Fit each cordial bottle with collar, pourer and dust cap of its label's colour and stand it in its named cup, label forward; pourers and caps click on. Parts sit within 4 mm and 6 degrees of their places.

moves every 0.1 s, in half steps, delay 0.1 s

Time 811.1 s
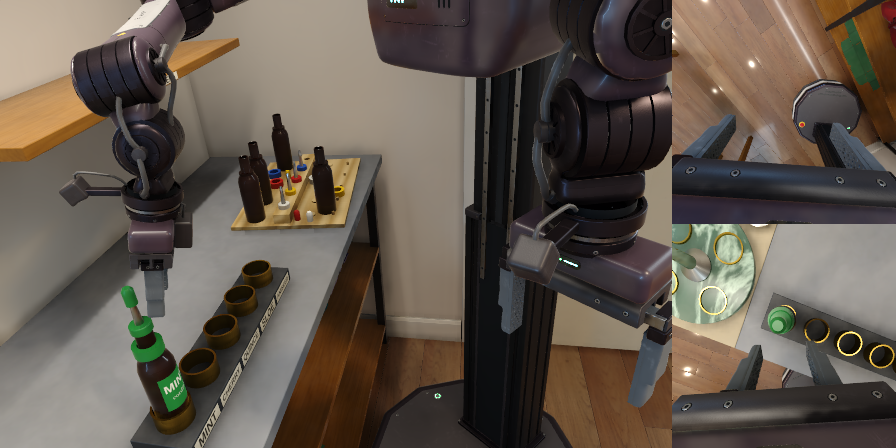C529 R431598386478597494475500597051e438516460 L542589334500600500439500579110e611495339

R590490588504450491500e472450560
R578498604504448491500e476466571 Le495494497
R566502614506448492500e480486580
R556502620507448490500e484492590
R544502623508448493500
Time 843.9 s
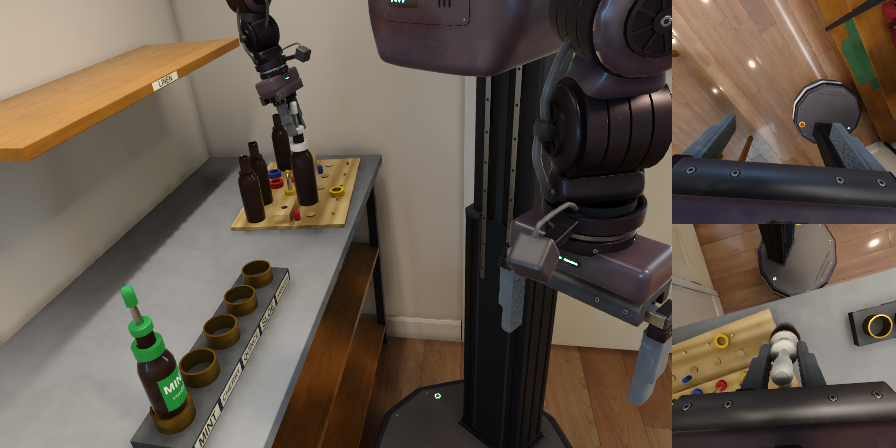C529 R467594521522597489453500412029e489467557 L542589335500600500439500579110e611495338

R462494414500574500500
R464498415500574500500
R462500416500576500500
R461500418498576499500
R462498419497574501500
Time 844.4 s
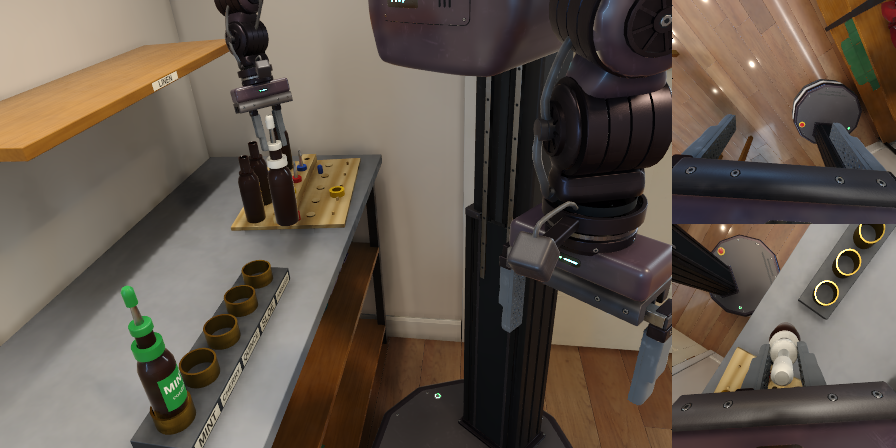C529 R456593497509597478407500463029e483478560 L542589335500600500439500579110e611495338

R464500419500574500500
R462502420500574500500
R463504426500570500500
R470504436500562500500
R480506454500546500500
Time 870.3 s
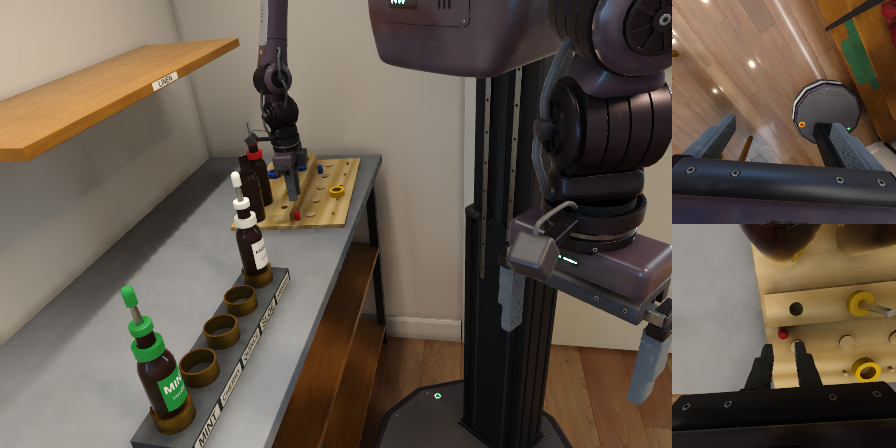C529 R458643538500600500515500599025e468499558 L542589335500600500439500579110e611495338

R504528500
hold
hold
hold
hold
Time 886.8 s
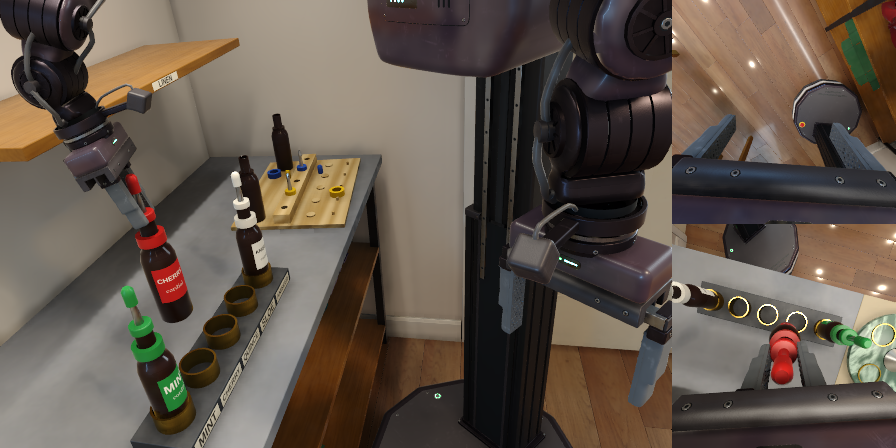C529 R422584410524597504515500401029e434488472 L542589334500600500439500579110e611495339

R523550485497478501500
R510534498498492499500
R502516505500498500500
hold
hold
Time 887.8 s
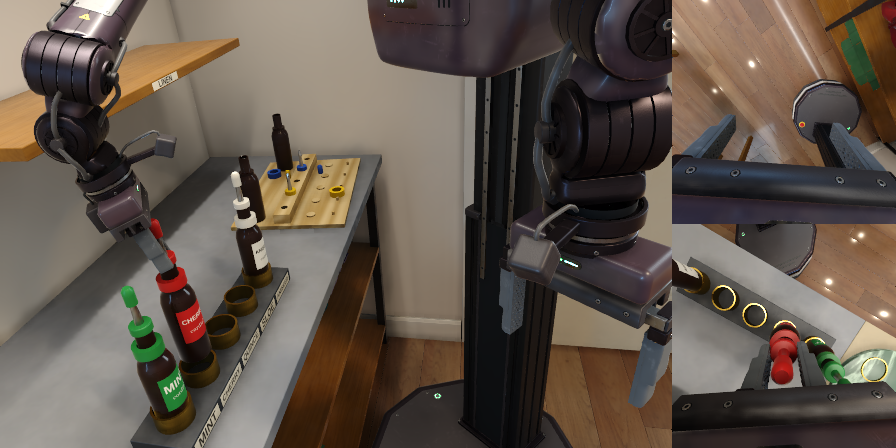C529 R427596404522597509535500406029e436494461 L542589334500600500439500579110e611496339

hold
hold
R500506504
R496516503
R496518503
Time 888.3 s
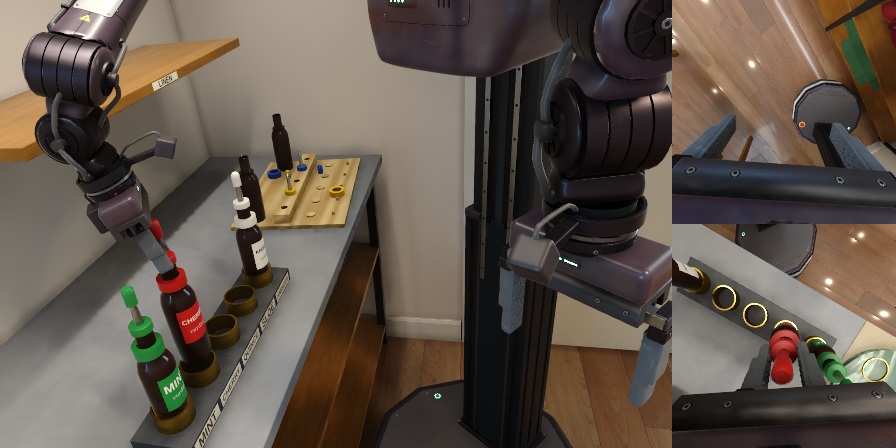C529 R427597404522597509535500406029e436494461 L542589334500600500439500579110e611496339

R500514504
R502516505500494500500
R500520504500486500500
R501526503498476499500e510528476
R503530504500472500500e512534472
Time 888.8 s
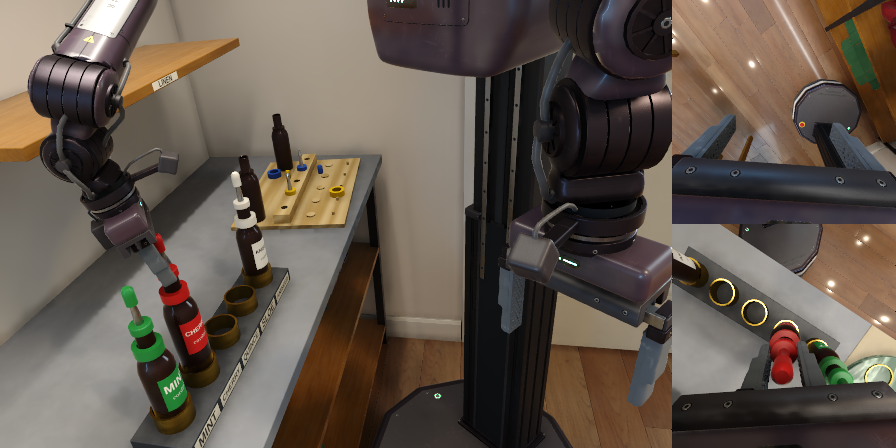C529 R426603404522597510542500409029e437498459 L542589335500600500439500579110e611496339

R503528504500476500500
R501520503500482500500
R500508504
hold
hold
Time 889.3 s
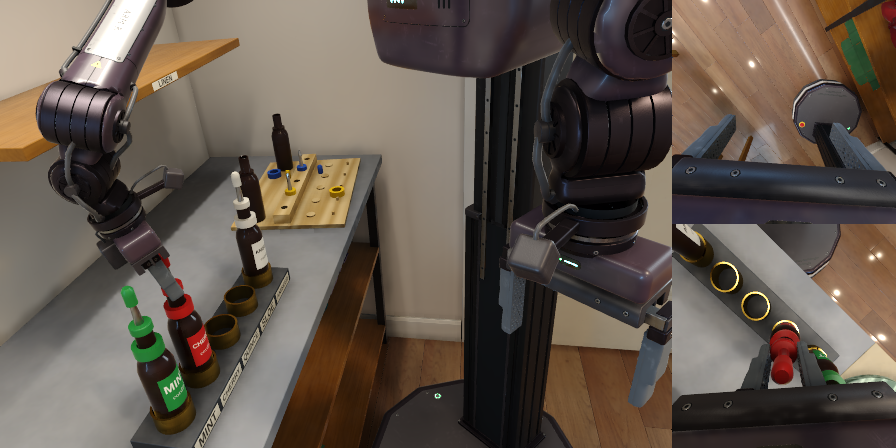C529 R426609404520597514556501417029e440503454 L542589334500600500439500579110e611496339

hold
R503500504500498500519
hold
hold
hold
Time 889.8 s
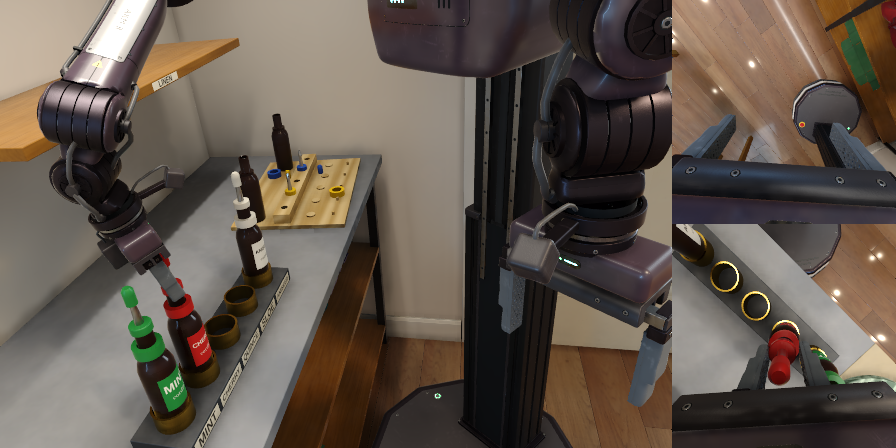C529 R426609404520597514557500418042e440503454 L542589334500600500439500579110e611496339

hold
hold
R500498504
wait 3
R502474505
R504446506498502499510
R509416513497504501500
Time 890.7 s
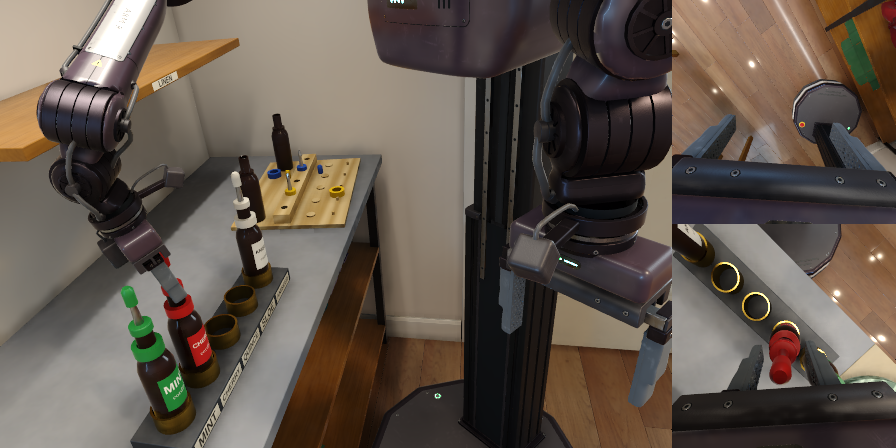C529 R426607404520597514557501418048e439501455 L542589334500600500439500579110e611496339

R518402527499506502500
R531418545499512502500
R547448562499516502500
R561478580499522502500
R570496593499526502500e481496605
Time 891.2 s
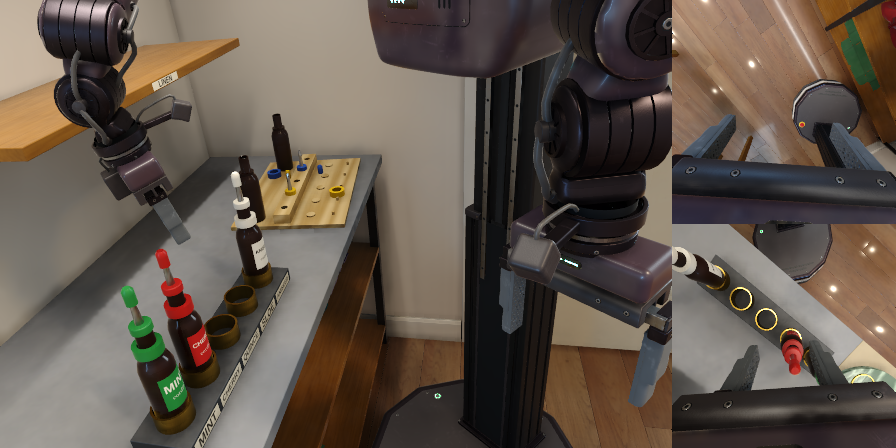C529 R433587413519598511549500413058e433488473 L542589334500600500439500579110e611496339

R577508601498526504500
R580514603498528504500
R580522600498528504500
R578530599500528504500
R576540598501526503500e513526576
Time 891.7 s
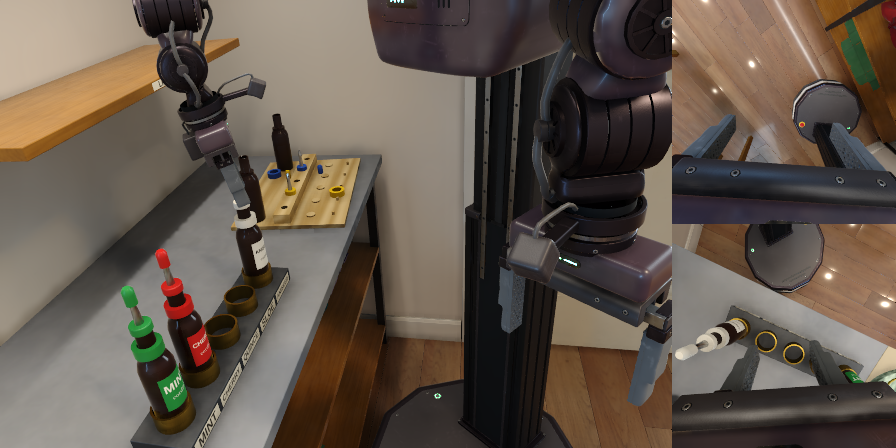C529 R453589438517598504525500403058e431491503 L542589335500600500439500579110e611496339

R573550595501526503500e516534575
R568564588500524504500e520558572
R561578580498522504500e527568567
R551592568499518502500e523562547 Le493492496
R542604555501514503500e515556523
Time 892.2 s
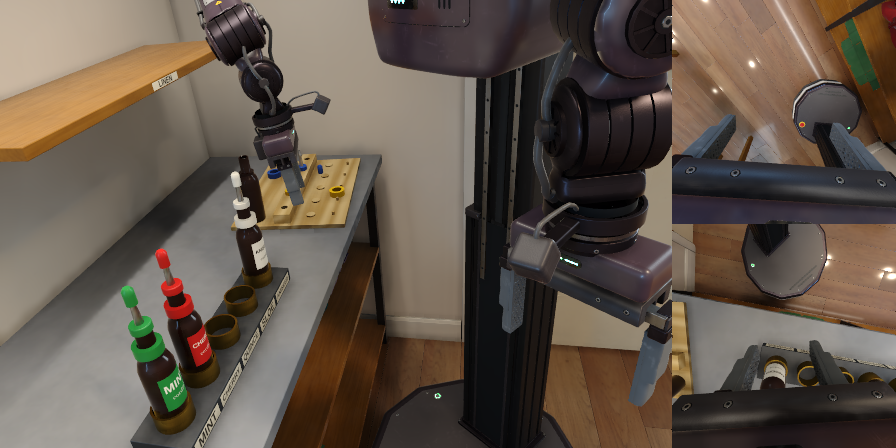C529 R472605463514599500501500400058e436504524 L542589335500600500439500579110e611497339

R529612541501510503500e511556505
R520612528499506502500e512562499
R511588514499504502500e507550495
R505560507
R503530504
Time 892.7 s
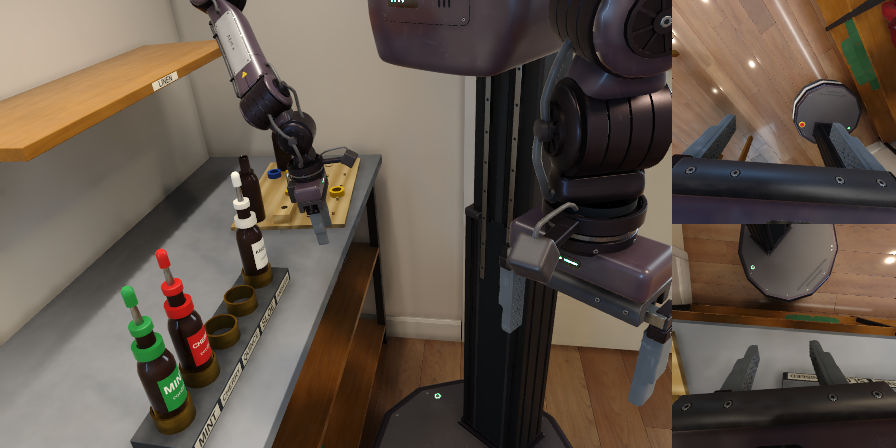C529 R480634473512599499492500400058e440520526 L542589335500600500439500579110e611495338

hold
hold
hold
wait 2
R500500500
R499500497
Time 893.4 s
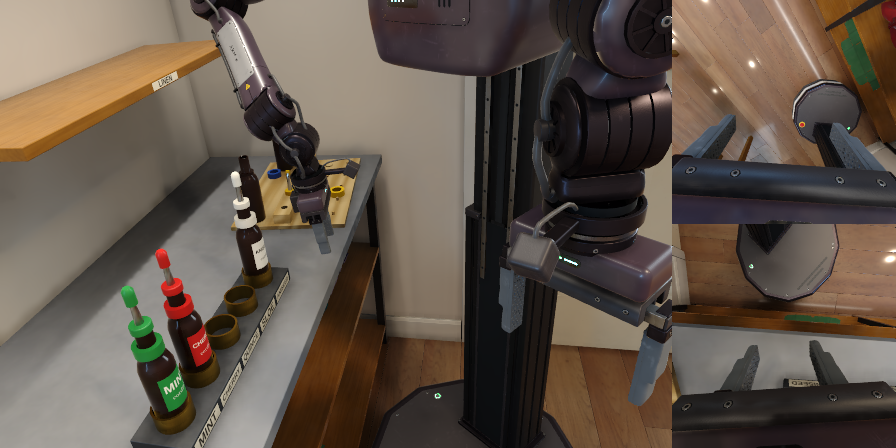C529 R480637473512599499492500400058e440522525 L542589335500600500439500579110e611495338

hold
hold
R501500503
hold
B497497500
B489491500
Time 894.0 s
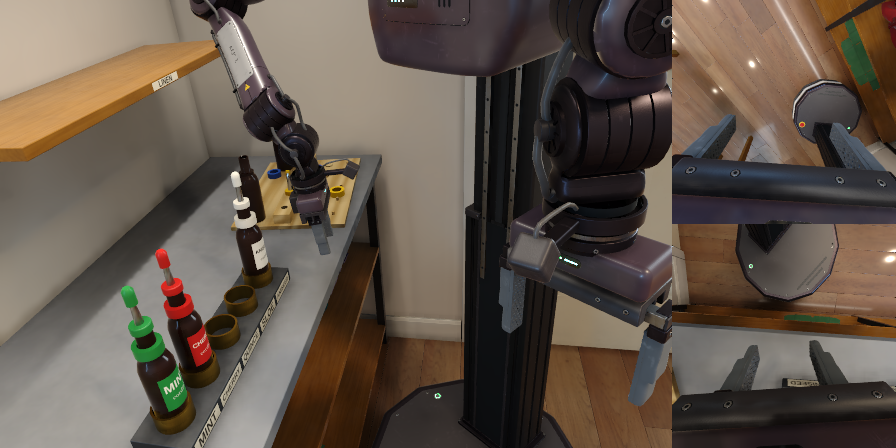C529 R479637472512599499492500400058e440522525 L542589335500600500439500579110e611495338

B482486500
B482486500
B490492500
hold
hold
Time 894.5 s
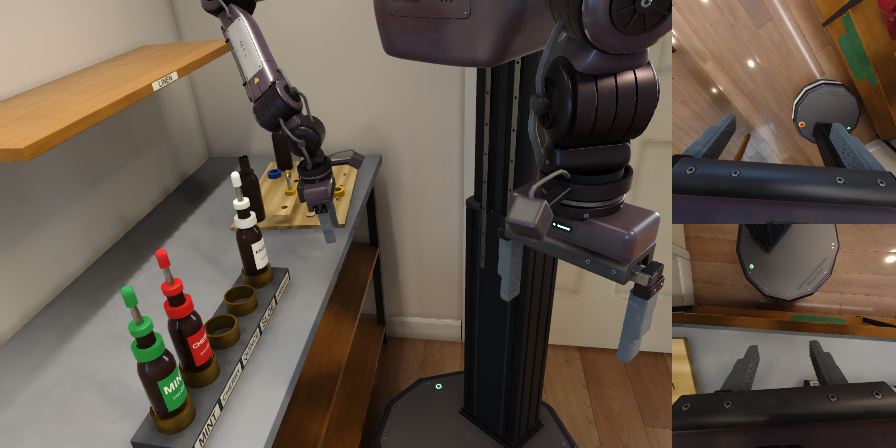C529 R482637483512599498492499400058e442522534 L545588346500600499439500579110e613495347

hold
hold
hold
hold
hold
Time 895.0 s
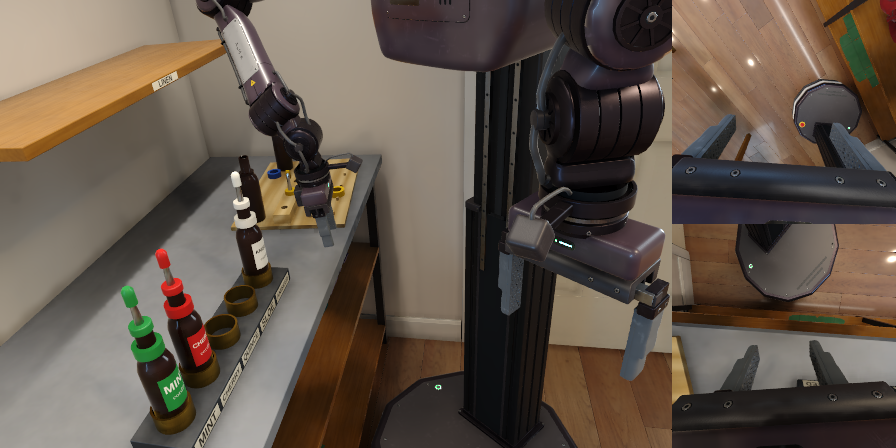C529 R481637480512599499492500400058e441522533 L544589342500600500439500579110e613495346

hold
hold
R499502502500502500500 L501500498
R502502514500504500500
R505496543501516503500
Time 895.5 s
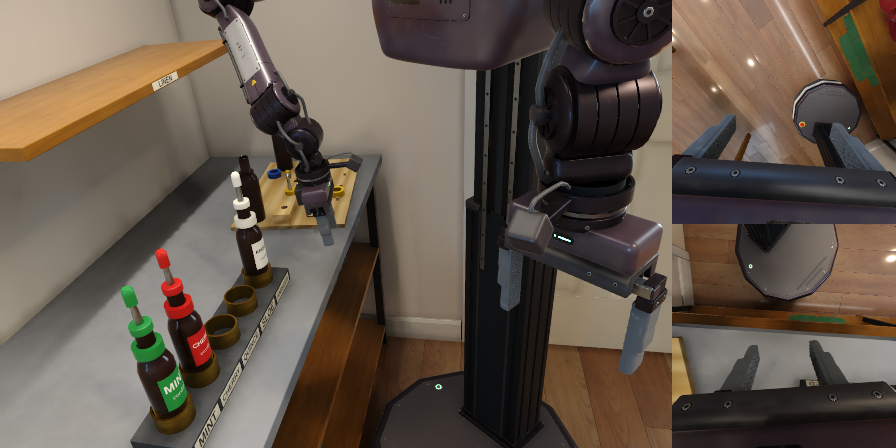C529 R481638481512599499491500400058e442522533 L544589343500600500439500579110e613495347

R504490572501528503500
R504490600501538503500
R503494615500544504500
R502496622500548504500
R500498621502548505500
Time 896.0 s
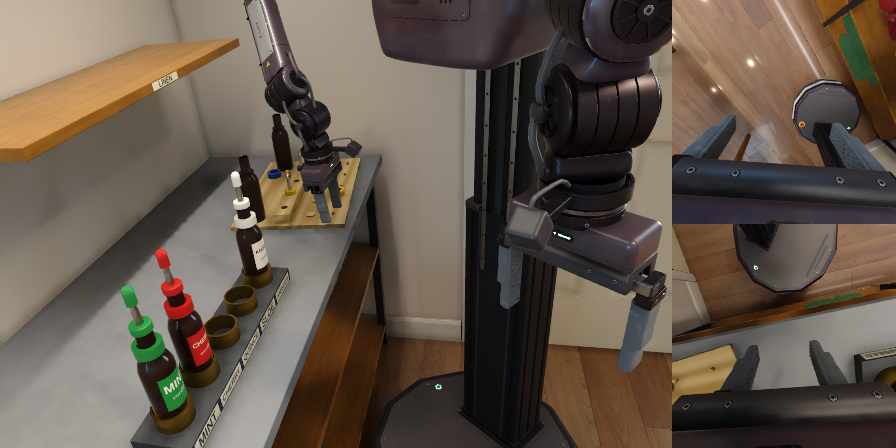C529 R482636505508600497460500408058e454512553 L544589343500600500439500579110e613495347

R501498619502548505500e553438542 Le496494500
R503500620503548504500
R501504623504546504500
R500508621503546504500e512474504
R504514623504548502500e494488495
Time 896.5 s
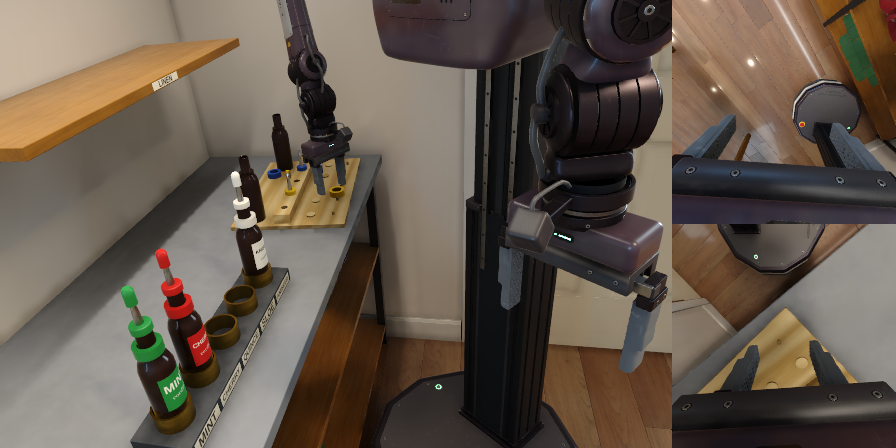C529 R482636538502600497424500436058e468497565 L544589343500600500439500579110e612494347

R504522618505546503500e481512488
R503538606504542504500e475538487
R503552589504536502500e476558486
R503552557502522501500
R503544526502510501500
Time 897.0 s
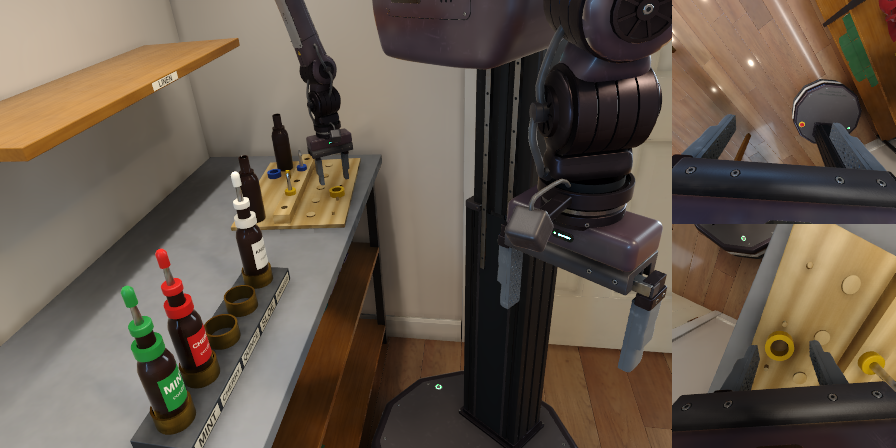C529 R482646566500600500405500469058e463502562 L544589343500600500439500579110e612494346

R503524508
hold
R502500501500500500500
R503500499
hold
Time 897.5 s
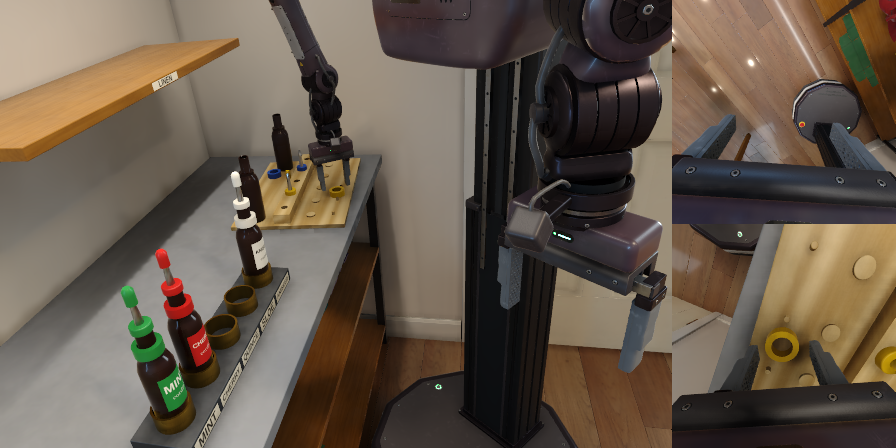C529 R482651568500600500404500472058e461509560 L544589343500600500439500579110e612494346

R504508502
R504518504
R504522502
R504518502
hold
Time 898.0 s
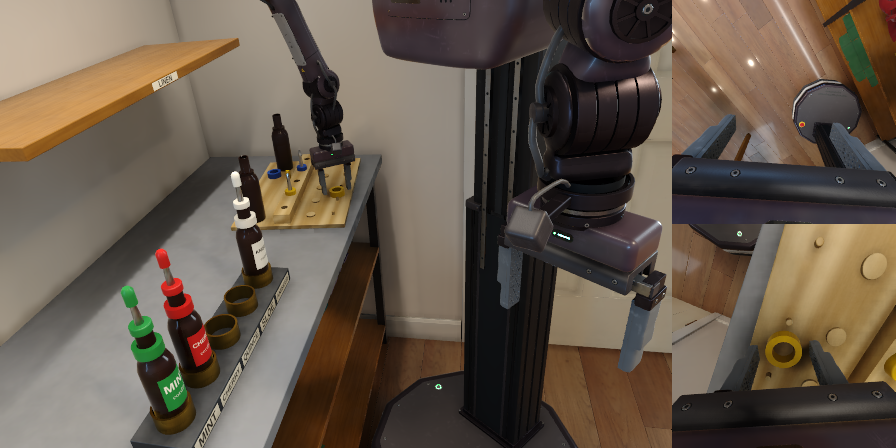C529 R483655568500600500404500472058e461513559 L544589343500600500439500579110e612494347

R502502501
hold
R502500501500500500460
R502498501500500500460
R502498501500500500460
hold
R502500501500500500460
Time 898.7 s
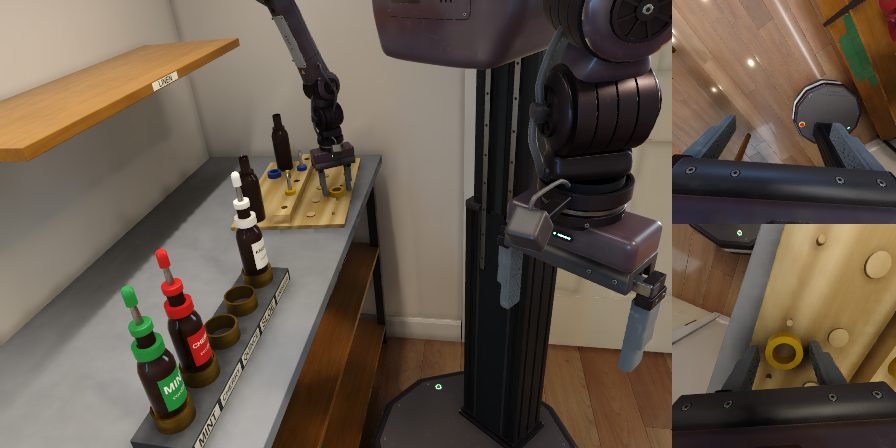C529 R483655568500600500404500472050e461515559 L544589343500600500439500579110e612494347

R502500501500500500490
R502500501500500500490
R502500501499500502490
hold
R502500501500500500500
hold
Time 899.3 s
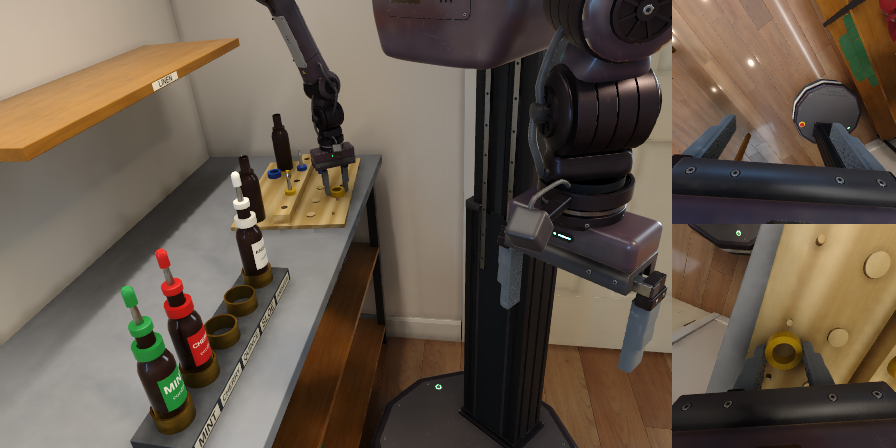C529 R483655568500600500404499472041e461515559 L544589343500600500439500579110e612494347

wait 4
R503500499
hold
hold
R503480499
R501454498
R496422500498504499500
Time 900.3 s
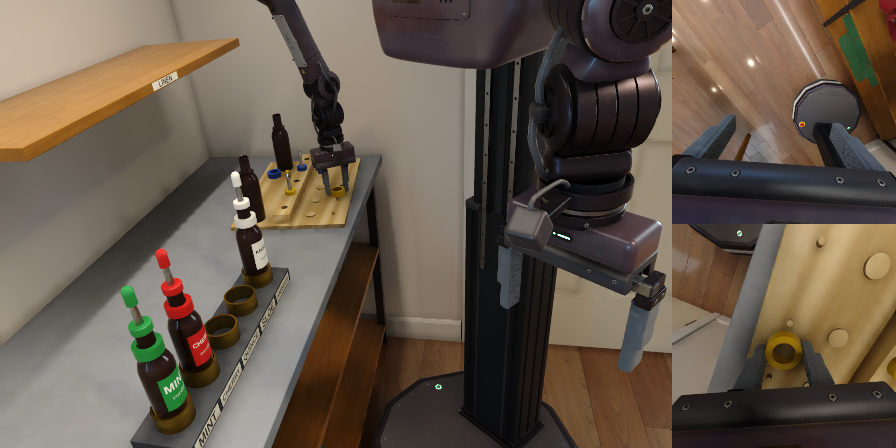C529 R483654568500600500404500472041e461513559 L544589343500600500439500579110e612494347

R491400496498510499500
R480390490496518500500
R467390481491526500500
R450398475487538498500
R434408467483550498500
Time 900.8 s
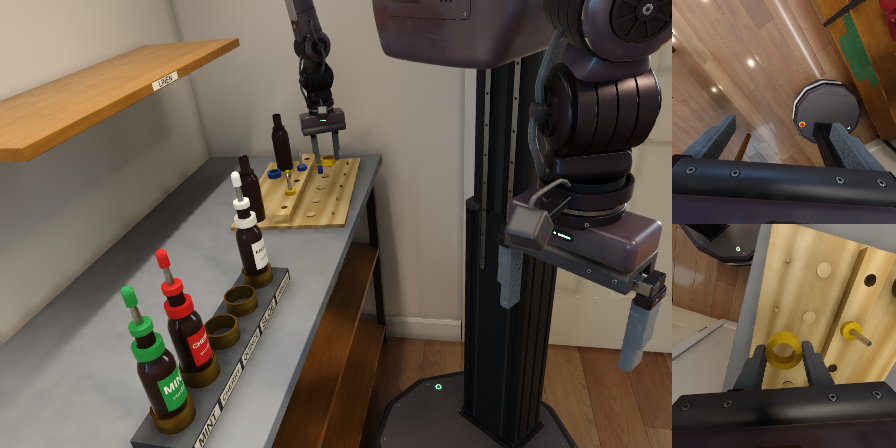C529 R478628566500600497401499485041e470483563 L544589343500600500439500579110e612494346

R418424459479562501500
R404440454479570503500
R397460455479574507500
R393474455479576510500
R394488456482574513500
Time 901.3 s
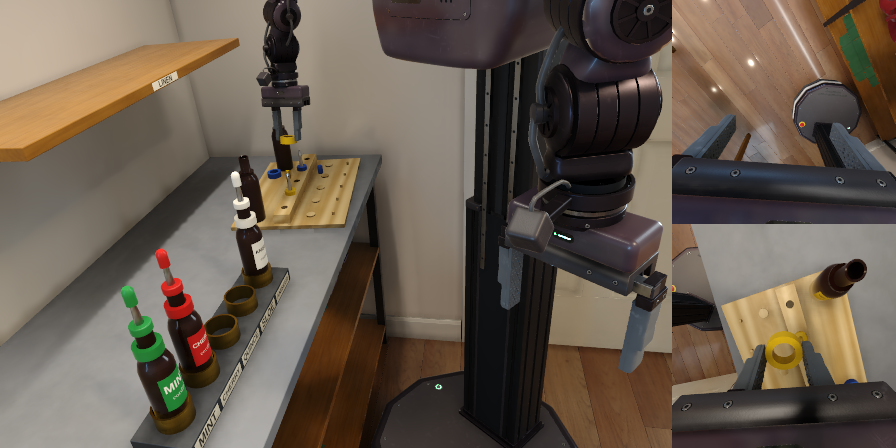C529 R455609555491598481410500543041e482468563 L544589343500600500439500579110e612494346

R402496460484570514500
R424502469489554513500
R451506482493536510500
R477504493497518505500
hold
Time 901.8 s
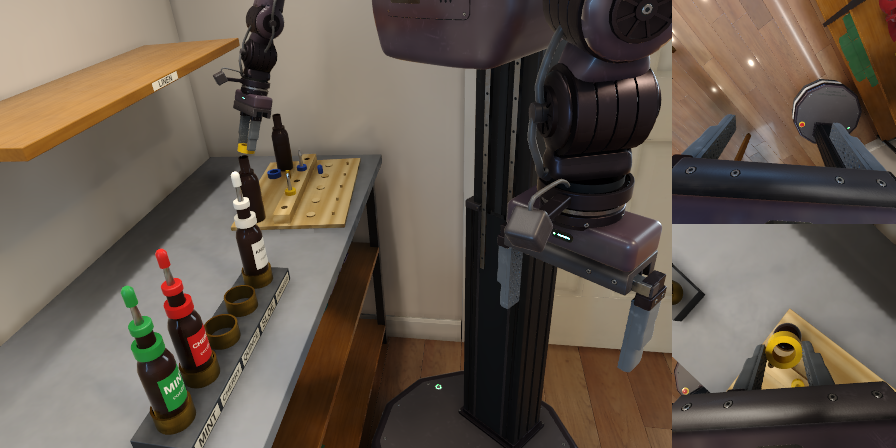C529 R431608545469593480446500584041e485475567 L544589343500600500439500579110e612494347

hold
hold
hold
hold
R504504502499500502500
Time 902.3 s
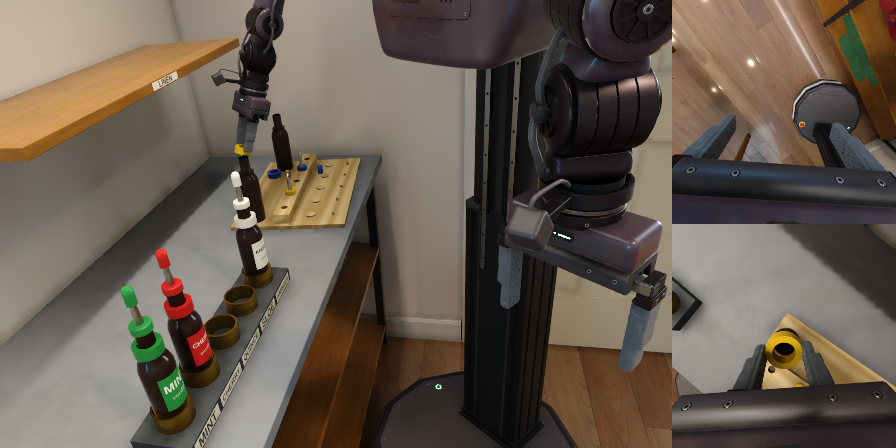C529 R430608545468593481448500585041e484475567 L544589343500600500439500579110e612494347

R504508502498500504500
R502510501
R502510501
R496506498501500498500
R493502496503500495500
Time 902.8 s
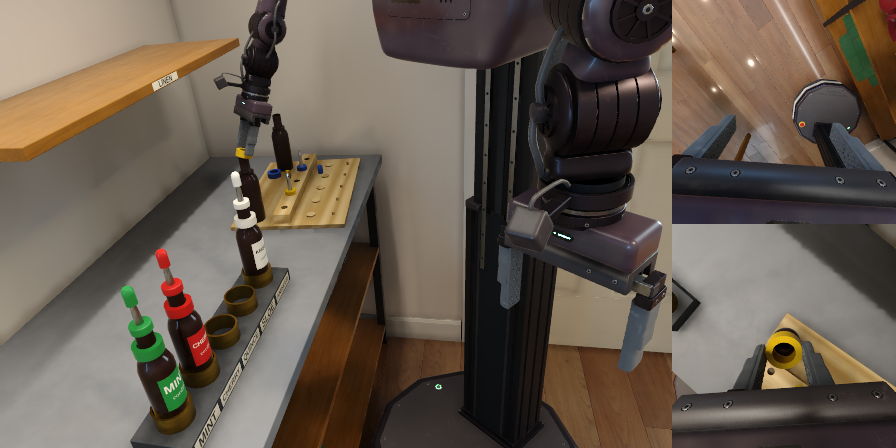C529 R431611545467592480448500585041e483477567 L544589343500600500439500579110e612494347

R495502497509500487500
R499502497513500478500
R501504498516500472500
R500504500518500469500
R500508500518500473500
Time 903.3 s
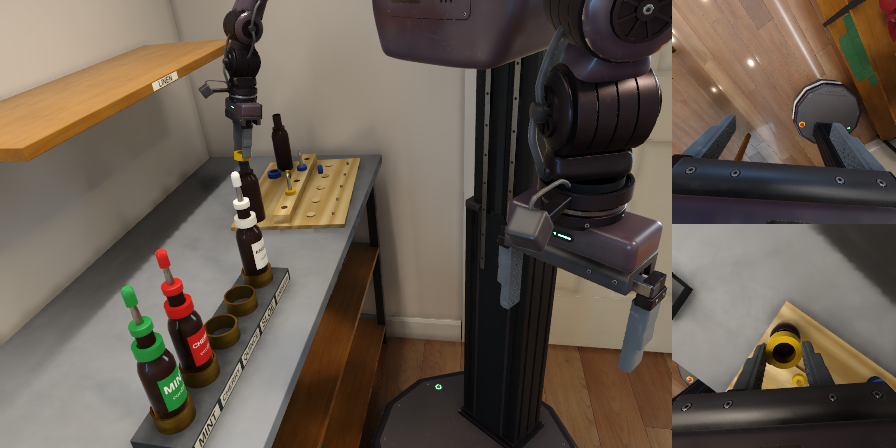C529 R429612544484598490448500585041e479479566 L544589343500600500439500579110e612494347

R502514501516500477500
R504524502509500487500
R504532502
R505530503
R504522502500500500516
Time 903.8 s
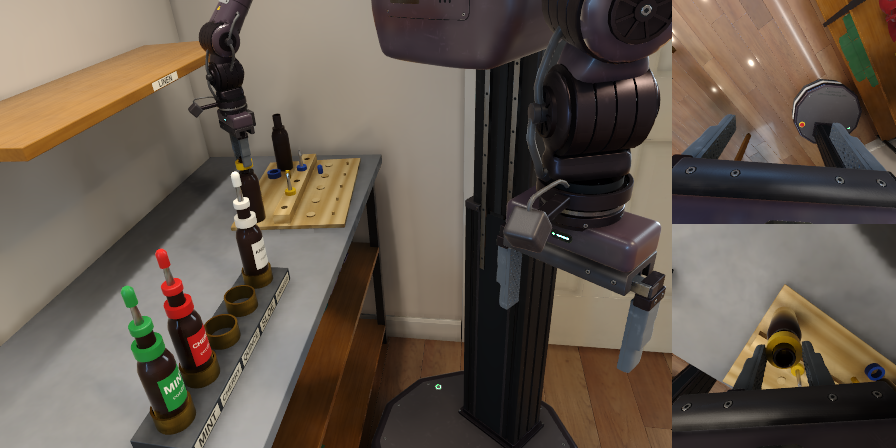C529 R429618545499600499448500585041e470487564 L544589343500600500439500579110e613495347

R503512499
hold
hold
hold
hold
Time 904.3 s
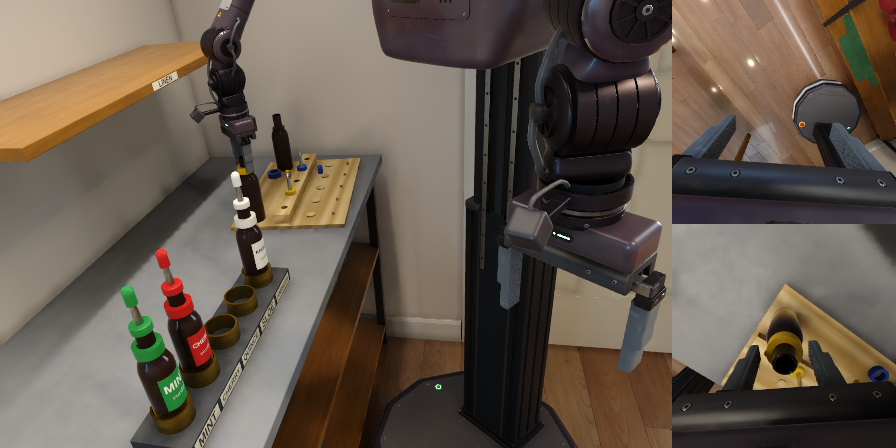C529 R429621544499600499448500585057e468489564 L544589343500600500439500579110e613494347

hold
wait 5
R502474501
R504452502500500500474
R511446505500506500500
R523452516500516500500
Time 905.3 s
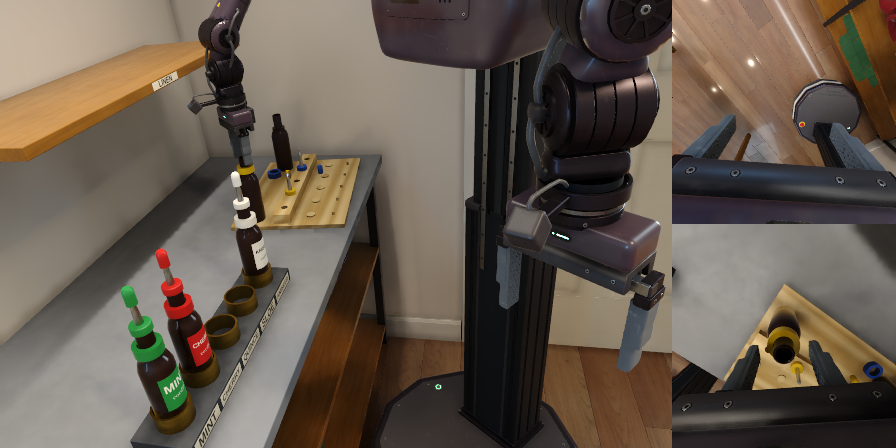C529 R429614545499600499448500586057e471485565 L544589343500600500439500579110e613494347

R546468538500536500500
R570492562500556500500
R579522571501564498500e533490510
R576550567499562497500
R557580551498548499500
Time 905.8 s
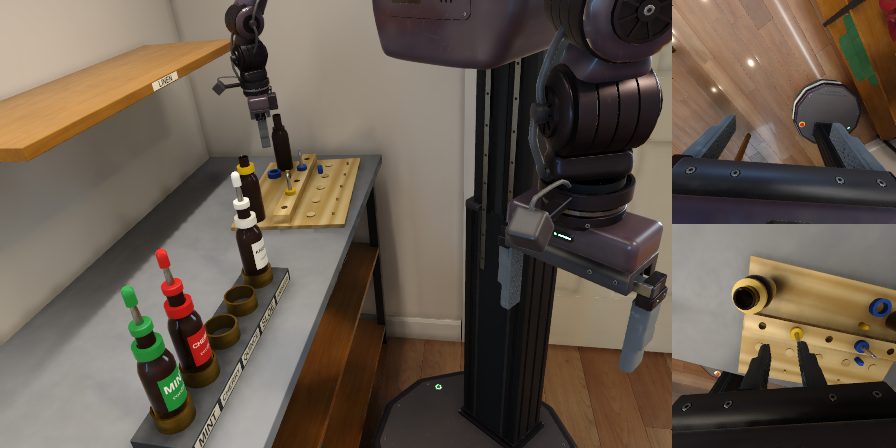C529 R445612558499600500490500600031e481477566 L544589343500600500439500579110e613494347

R536598531500530500500
R517584515500514500500
R508558506500504500500
R505528503
R506506501502500501500
